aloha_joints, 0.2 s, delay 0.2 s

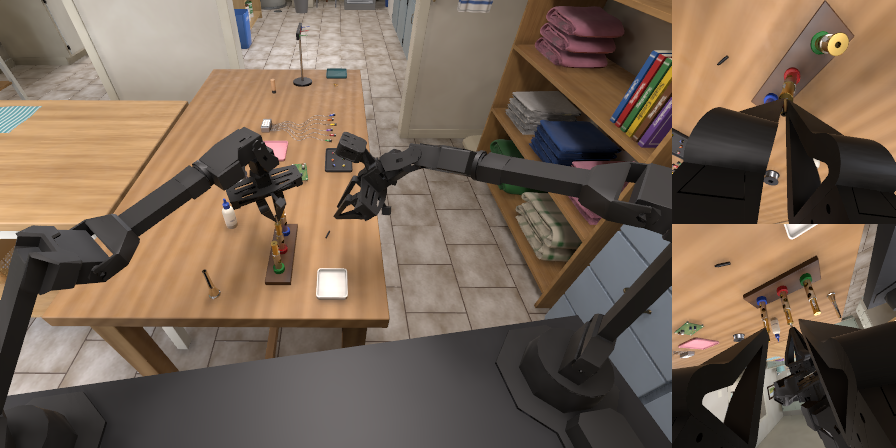R joints 41 3 100 32 41 -44, 381 -93 178, 22 65 -72, -93 36 4, 30. L joints 49 40 41 0 90 65, 431 44 130, 9 -10 -99, -27 96 -12, 4. Camera -127 -12 649, 70 -10 -71, -14 -99 0
[0.856, 0.706, 0.723, -0.005, 1.578, 1.129, 0.06, 0.723, 0.060, 1.748, 0.551, 0.722, -0.773, 0.46]

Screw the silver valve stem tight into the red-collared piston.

[0.859, 0.706, 0.724, -0.005, 1.565, 0.307, 0.00, 0.723, 0.060, 1.748, 0.551, 0.722, -0.773, 0.46]
